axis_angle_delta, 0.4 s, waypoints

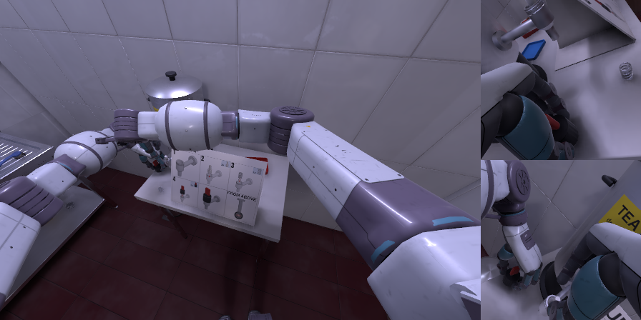R 677 287 240, 7 3 -100, 99 10 7, 15, tips 22 33 153, 23 83 155, 8 55 93. L 772 377 36, 0 1 -100, 6 100 1, 32, tips 21 -31 153, 34 -84 154, 9 -83 154. Base. Camera 140 -9 721, 67 -8 -73, -12 -99 0

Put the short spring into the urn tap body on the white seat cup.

right position: 0.1 0.0 0.2; rotation: 0.90 0.09 0.42 0.1; gripper: 1.5; thumb: 0.0 0.0 0.1; index: 0.0 0.0 0.0; middle: 0.0 0.0 0.0
left position: 0.1 0.0 0.2; rotation: 0.32 -0.95 0.02 0.1; gripper: 1.7; thumb: 0.2 -2.0 -0.5; index: -0.2 1.2 -0.3; middle: -0.1 0.9 -0.3
base: 0.0 0.0 0.0
